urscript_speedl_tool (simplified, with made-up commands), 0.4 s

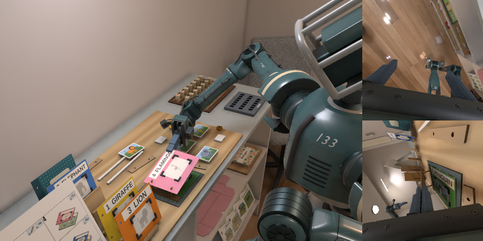R -18 741 1103, -36 24 -90, 12 97 22, 1. L 141 562 377, 0 100 0, -28 0 96, 110. Base. Camera 827, 1 49 87, 100 -2 0

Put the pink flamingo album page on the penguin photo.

right: speedl(in_tool([0.000, 0.021, 0.008, -0.09, 0.00, 0.01]), a=5)
right: rq_move(255)
left: speedl(in_tool([0.000, 0.000, 0.000, 0.00, 0.00, 0.00]), a=5)
left: rq_move(0)
set_base([0.000, 0.000, 0.000])
